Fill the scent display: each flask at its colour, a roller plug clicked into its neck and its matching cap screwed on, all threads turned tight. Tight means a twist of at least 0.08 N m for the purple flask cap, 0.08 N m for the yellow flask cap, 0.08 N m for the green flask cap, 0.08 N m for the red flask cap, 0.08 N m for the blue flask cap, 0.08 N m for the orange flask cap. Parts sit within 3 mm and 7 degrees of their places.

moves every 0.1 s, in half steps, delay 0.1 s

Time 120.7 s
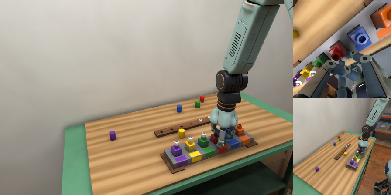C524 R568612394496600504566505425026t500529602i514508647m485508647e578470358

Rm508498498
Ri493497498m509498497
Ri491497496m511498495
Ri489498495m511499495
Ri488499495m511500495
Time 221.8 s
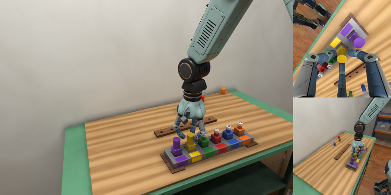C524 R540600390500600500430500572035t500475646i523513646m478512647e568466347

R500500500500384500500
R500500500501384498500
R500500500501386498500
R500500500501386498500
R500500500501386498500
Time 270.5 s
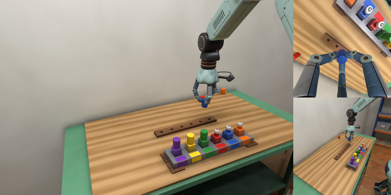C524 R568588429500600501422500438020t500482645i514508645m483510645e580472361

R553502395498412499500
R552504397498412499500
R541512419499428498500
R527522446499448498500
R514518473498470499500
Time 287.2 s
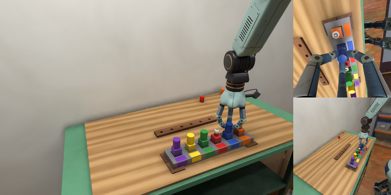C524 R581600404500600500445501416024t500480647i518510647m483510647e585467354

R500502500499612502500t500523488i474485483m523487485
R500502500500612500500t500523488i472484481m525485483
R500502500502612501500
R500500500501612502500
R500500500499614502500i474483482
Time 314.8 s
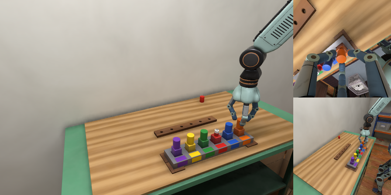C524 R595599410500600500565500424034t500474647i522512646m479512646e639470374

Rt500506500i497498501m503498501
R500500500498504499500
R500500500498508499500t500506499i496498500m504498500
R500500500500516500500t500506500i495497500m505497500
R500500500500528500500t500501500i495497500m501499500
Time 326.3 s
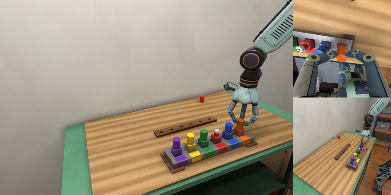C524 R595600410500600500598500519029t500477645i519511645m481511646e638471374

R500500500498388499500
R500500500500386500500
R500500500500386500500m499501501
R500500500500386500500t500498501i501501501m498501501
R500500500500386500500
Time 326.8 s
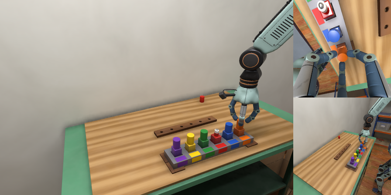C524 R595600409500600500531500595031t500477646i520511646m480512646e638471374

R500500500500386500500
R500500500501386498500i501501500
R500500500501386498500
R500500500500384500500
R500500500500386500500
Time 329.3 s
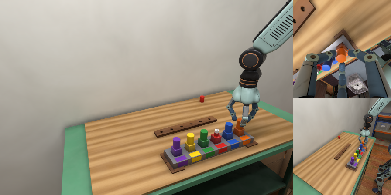C524 R596600409500600500565500424034t500475646i521512646m478513647e639471374

R500500500502518501500t500504500
R499500502500528500500t500504500i496498500m504498500
R500500500500548500500t500504500i496498500m504498500
R500502500500570500500t500502500i496498500m504498500
R500502500500590500500i499500500m501499500
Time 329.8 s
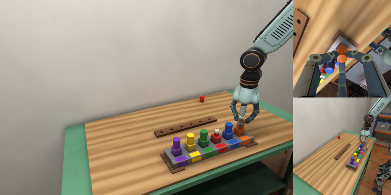C524 R596600409500600500532500405024t500480647i517510647m483510647e638471374

R500502500499606502500t500508496i490494494m511493494
R500502500499612502500t500517492i481489488m520488487
R500502500500612500500t500522489i475485483m526484482
R500502500500612500500t500521489
R500500500499614502500m524485484
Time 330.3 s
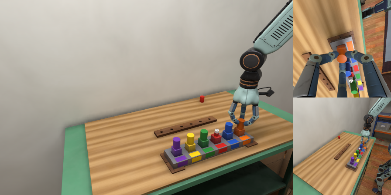C524 R596600409500600501435501424020t500481646i515508646m485510646e638471374

R500500500499612502500i476487484
R500500500499612502500
R500500500499612502500
R502500501500612500500
R502500501500614500500
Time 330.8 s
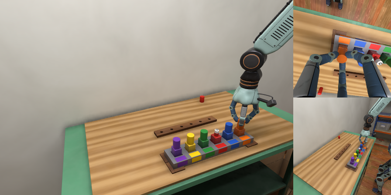C524 R596600409500600501402500519020t500482646i515509645m485510646e638471374

R500500500499612502500
R500500500499612502500
R500500500499614502500
R500500500500612500500
R502500501500610500500
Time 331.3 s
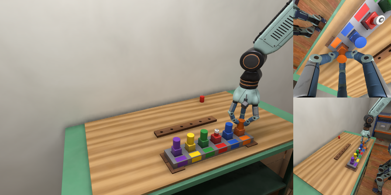C524 R595601409500600500468500595020t500482646i515509645m485510646e638471374

R500500500499612502500m524484484
R500500500499612502500
R502500501500612500500
R502500501500614500500
R500500500500612500500
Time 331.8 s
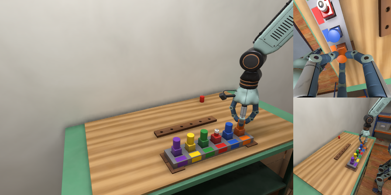C524 R596601409500600500567500574020t500482646i515509645m484509646e638471374

R500500500500612500500
R500500500500612500500
R502500501501612502500
R502500501502612501500
R500500500500606500500
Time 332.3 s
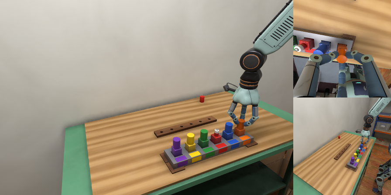C524 R596601409500600501598500479020t500482646i515509645m484509646e638471374

R500500500500568500500
hold
Ri478486485m525484483
hold
Rt500515493i483489490m519488488
R500500500500496500500t500505498i494496497m507496497
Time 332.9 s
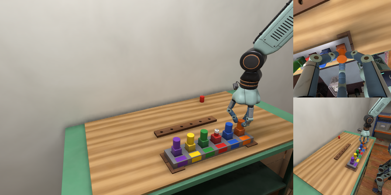C524 R596601409500600501587500452020t500482646i515509645m484509646e638471374

R500498500500488500500t500499500i501501500m499501500
R500498500500466500500t500497500i503502500m497502500
R500498500499442498500t500496500i504502500m496502500
R500500500499420498500
R498500499500404500500i502501500
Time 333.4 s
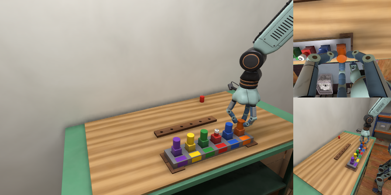C524 R595601409500600500600500491029t500477646i519511646m480511646e638471374

R500500500500398500500
R500500500500398500500i501500500m499501500
R500500500500398500500t500499500i502501500m499501500
R500500500500396500500i502501501m499501500
R500500500500396500500t500498500
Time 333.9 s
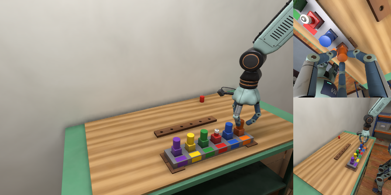C524 R595600409500600500564500577033t500476646i521512646m479512647e638471374

R500500500501396498500i501500501
R500500500501396498500i501500500
R500500500500404500500
R500500500500442500500
R500500500500478500500
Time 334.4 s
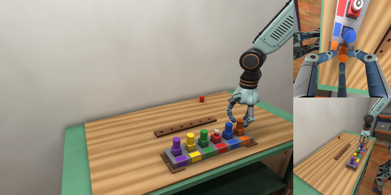C524 R595600409500600500486500599035t500474646i522513646m478513647e638471374

hold
hold
R500500500500504500500t500504500i496498500m504497500
R500498500500510500500
R500498500500518500500t500504500i496498500m504497500
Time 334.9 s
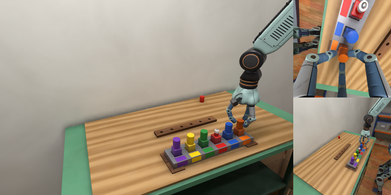C524 R595600409500600500488500599029t500477646i520512647m481511647e638471374

R500500500500530500500t500504500i496497500m505498500
R500502500500550500500t500504500i496497500m505498500
R500502500500572500500t500504501i499500500m505498500
R500502500500586500500t500503499i494497497m505496497
R500502500500590500500t500511495i483491491m515490491
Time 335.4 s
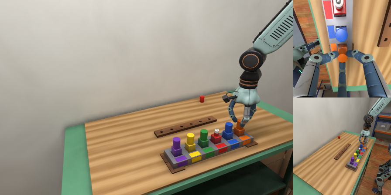C524 R595600409500600500540500592023t500481647i519510647m484510647e638471374

R500502500499594502500t500518490i474486484m523485484
R500502500499596502500t500520488i472486482m525485482
R500500500500594500500t500519489
R500500500500592500500i471489482m522484484
R502500501500594500500i470491483
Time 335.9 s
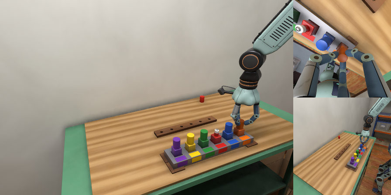C524 R595601409500600500596500529021t500482645i520505646m488511645e638471375

R502500501500592500500i468493483m519481485
R502500501500570500500
R502500501500546500500i468498483m516475484
R500500500500488500500i470502485m515472484
Ri471504486m515470483
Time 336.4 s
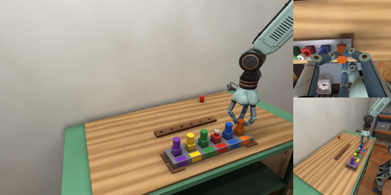C524 R595601410500600500599500484019t500482645i516500644m489515646e638471375

Rt501519490i472505487m516470483
R501500498
Ri472505487m517469482
Rt500512494i481503492m512478489
R500498500t500503499i495501499m503495499
Rt500499500i501500500m499501500
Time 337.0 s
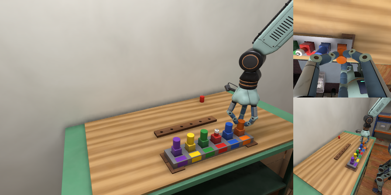C524 R595601409500600500599500489020t500482645i515502645m487515646e638471375

R500498500t500497500i503502500m497502500
R501496498t500493500i507505500m493502500
R500490500t500486500i513512501m487503500
R499480504500496500500t500489501i510511502m488501500
R498464512502482501500t500494501i506509502m492499500
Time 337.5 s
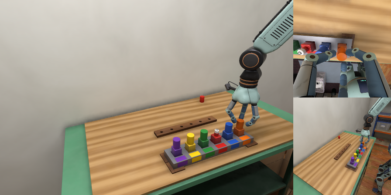C524 R595598410500600500600500490044t500469646i526511646m476518647e639470374

R496456532502464501500
R493460571504440501500i500502500
R489474605506422500500
R486488621507414498500i500501500
R486498623509412499500
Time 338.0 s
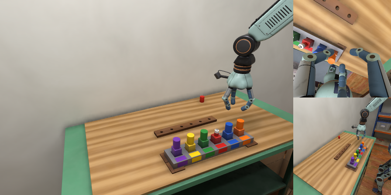C524 R593590430499600503589500546048t500468647i527515647m472517647e640473379

R487500624509412499500
R488500622509412499500
R486500623511412497500
R486502623512412495500
R486502621512412495500
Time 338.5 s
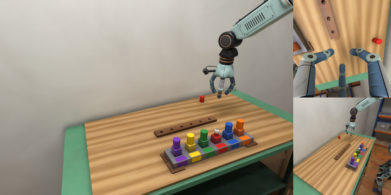C524 R589590464495600508526493596048t500468647i528516647m472516647e636487396

R488502622512412493500
R486504621512412493500
R485518617512412493500
R488546603515414492500
R490568583515420492500
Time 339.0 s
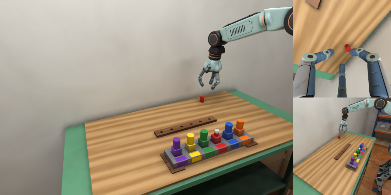C524 R586595496492599513447484583048t500468647i528516647m472516647e633515413

R494572548513434491500
R496560520510454495500
R496530505505476497500
hold
hold
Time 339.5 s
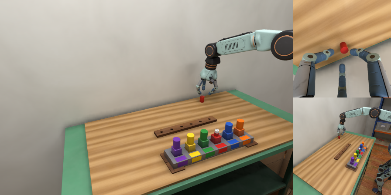C524 R585606502491598516420483558048t500468647i528516647m472516647e632529417

hold
R491524501504500501500t500506500i495497500m504497500
R482544503503500503500
R485546502501500502500t500506500m504497500
R493534502t500506500i495497500m504497500
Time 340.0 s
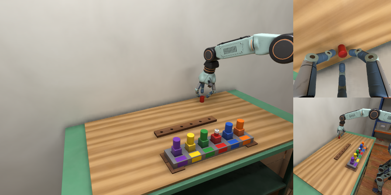C524 R582614503490598518421481558038t500474647i523513647m476514647e631534418

R500520500t500505500i495497500m504497500
R502510501t500506500i495497500m504498500
R500502500t500506500i495497500m505498500
Rt500506500i495497500m505498500
R500500500t500506500i495497500m505497500
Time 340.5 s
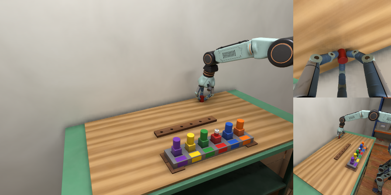C524 R582616503490598518421481558025t500482647i518510647m481511647e630535418

Rt500505498i494496497m506496497
Rt500512493i483490490m516490491
Rt500519488i475485482m525485483
Rt500521488i473485482m526485483
Rm525486484
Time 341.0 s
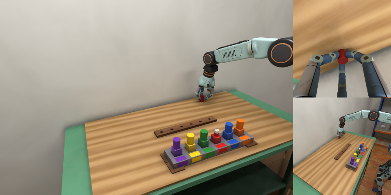C524 R582616503490598518421481558020t500484646i516509646m483510646e630535418

Ri474486483
hold
R500496500500498500500
R500476500500490500500
R501450498500478500500
R499420489500454500500
R497400474501432498500
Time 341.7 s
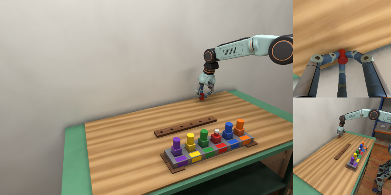C524 R582609502487598517414481547020t500484646i516509646m483510646e632528417

R496404453501424498500
R492424429498422499500
R488454409498422499500
R486478395499422498500
R483494390499422498500
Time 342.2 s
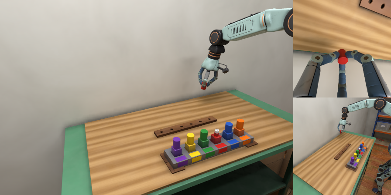C524 R580589484479598505404481479020t500484646i516509646m483510646e635502407

R484500388498422499500
R484502388498420499500
R484500388499422498500
R484500388499422498500
R482500388498422499500
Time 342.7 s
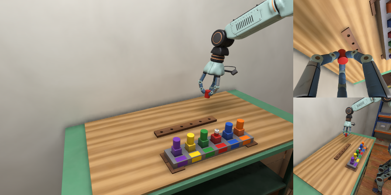C524 R575589453482598490443482420020t500484646i516509646m483510646e633489395

R483502390498422499500
R483502390499422498500
R482500388499422498500
R482500388498422499500
R482502386498422499500
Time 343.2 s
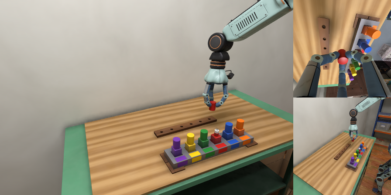C524 R571589423494598481512482402020t500484646i516509646m483510646e629482383

R483506392498426499500
R488514417500438500500
R493522448500458500500
R497516476498478499500
hold
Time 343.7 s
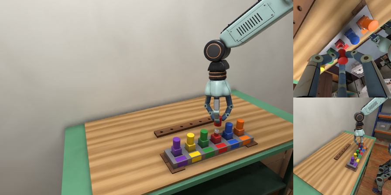C524 R568592401505598480561481423020t500484646i516509646m483510646e624480376

hold
hold
hold
R496504499506500500500
R494506500511500499500
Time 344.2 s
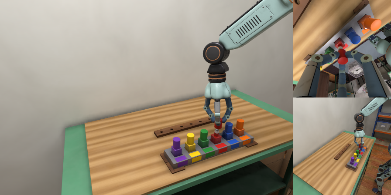C524 R568593401505598481562482424020t500484646i516509646m483510646e624480375

R494508498508500500500
R498510499
R500510500
R500510500
R500512500
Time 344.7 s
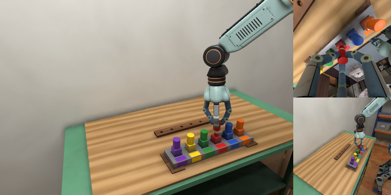C524 R567595401505599485562485423020t500484646i516509646m483510646e623481375

R500512500500504500500
R502510501500518500500
R502510501500536500500
R504508499500558500500
R504508499501578502500
